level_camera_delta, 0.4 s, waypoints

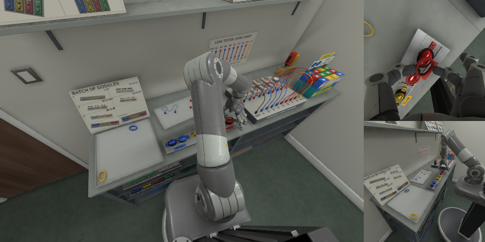R 338 705 579, 5 100 -5, 78 -7 -62, 38, tips 0 -32 158, 30 94 176, 0 29 160, -30 95 176. Base. Camera 1592, 0 78 62, 100 0 0

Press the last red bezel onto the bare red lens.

R510507505501499500485t500505498i500500500m500491496r500500500 B500500500
